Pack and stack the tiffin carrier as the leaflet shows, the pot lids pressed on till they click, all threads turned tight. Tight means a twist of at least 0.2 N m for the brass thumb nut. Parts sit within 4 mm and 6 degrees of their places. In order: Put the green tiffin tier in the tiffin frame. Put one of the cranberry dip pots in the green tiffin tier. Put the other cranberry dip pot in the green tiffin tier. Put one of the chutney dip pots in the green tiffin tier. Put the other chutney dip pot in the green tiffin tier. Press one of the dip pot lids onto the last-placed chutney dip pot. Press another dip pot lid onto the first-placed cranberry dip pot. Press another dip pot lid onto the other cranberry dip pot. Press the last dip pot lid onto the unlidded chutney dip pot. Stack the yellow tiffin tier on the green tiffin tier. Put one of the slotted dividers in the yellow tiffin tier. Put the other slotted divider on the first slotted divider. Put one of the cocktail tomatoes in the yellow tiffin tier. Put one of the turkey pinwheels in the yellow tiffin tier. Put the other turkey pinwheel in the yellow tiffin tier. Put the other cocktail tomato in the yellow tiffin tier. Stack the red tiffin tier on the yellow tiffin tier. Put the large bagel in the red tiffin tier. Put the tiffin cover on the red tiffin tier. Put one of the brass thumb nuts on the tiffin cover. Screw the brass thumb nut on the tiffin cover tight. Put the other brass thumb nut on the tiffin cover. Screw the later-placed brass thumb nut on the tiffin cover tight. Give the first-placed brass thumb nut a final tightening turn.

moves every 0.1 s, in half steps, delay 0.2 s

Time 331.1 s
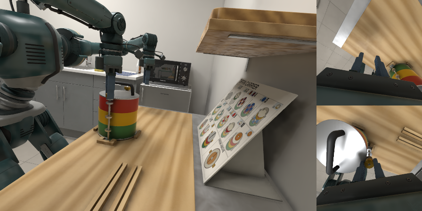C515 R463535389499600500527500404024e425469326 L487534482500600500527500404034e439491540

hold
hold
hold
R502500499498518501500
R502500499498536501500
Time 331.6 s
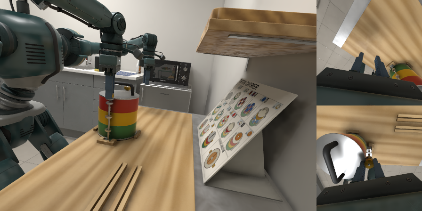C515 R463535389499600500509500400024e425468326 L487534482500600500527500404034e439491540

R502500499499550498500
R502500499499558498500
R502500499500556500500
R502500499500546500500
R502500499500528500500
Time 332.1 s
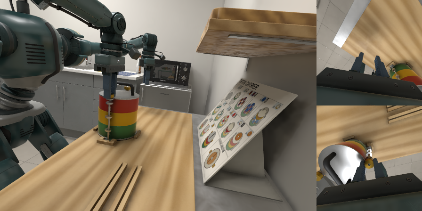C515 R463535389499600500468500405024e424466327 L487534482500600500527500404034e439491540

hold
hold
R502500499500518500500
R502500499500536500500
R502500499497548499500e496482509
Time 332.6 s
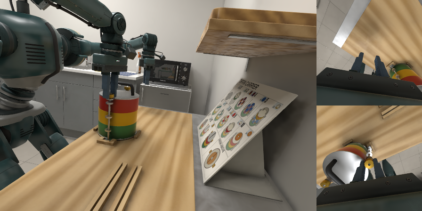C515 R464535389499600500454500411024e424465327 L487534482500600500527500404034e439491540

R501500497497554499500
R501500497500552500500
R501500497500544500500
R501500497500528500500
hold
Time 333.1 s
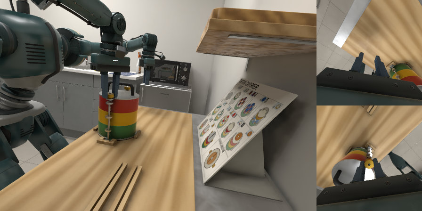C515 R464535389499600500423500437024e423462329 L487534482500600500527500404034e439491540

hold
R501500497500504500512
hold
hold
hold
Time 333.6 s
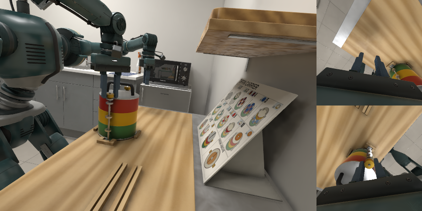C515 R464535388499600500419500441036e423462329 L487534482500600500527500404034e439491540

R501496502
R500476500
R497456495
R487444466
R478446435
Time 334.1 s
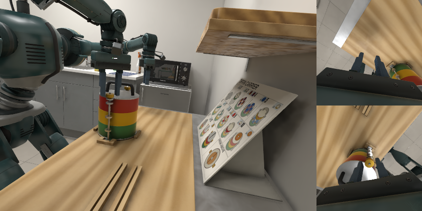C515 R464531388500600500419500442036e422460328 L487534482500600500527500404034e439491540

R468456408
R462468396e423506429
R460476392
R462478396
R469486410
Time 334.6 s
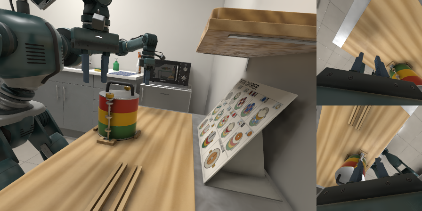C515 R456520366500600501419500441036e404461312 L487534482500600500527500404034e439491540

R476496431
R488506463
R495512487
hold
R500506500
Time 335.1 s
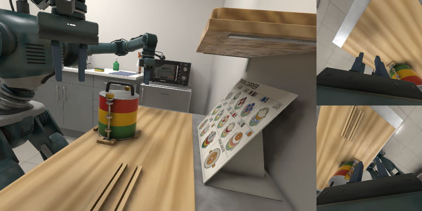C515 R450519351500600501419500441036e393466303 L487534482500600500527500404034e439491540

hold
hold
hold
hold
hold
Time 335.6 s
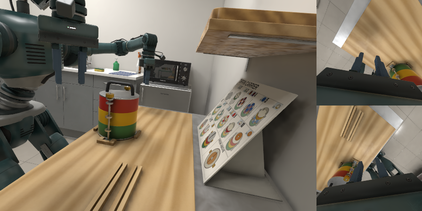C515 R450520351499600500419500441036e393467303 L487534482500600500527500404034e439491540

hold
hold
hold
hold
hold
